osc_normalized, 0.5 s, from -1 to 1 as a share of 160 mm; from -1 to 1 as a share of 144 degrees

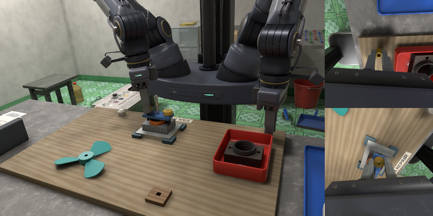R 458 -34 97, 0 8 -100, -88 -46 -4, 25. L 398 292 45, 0 0 -100, 99 -12 0, 15. Base. Camera 1042 335 386, -80 -44 -40, -44 89 -9

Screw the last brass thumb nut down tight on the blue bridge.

[0.000, 0.005, 0.003, -0.001, 0.033, -0.440, 0.77, 0.000, 0.000, 0.000, 0.000, 0.000, 0.000, 1.00, 0.000, 0.000, 0.000]
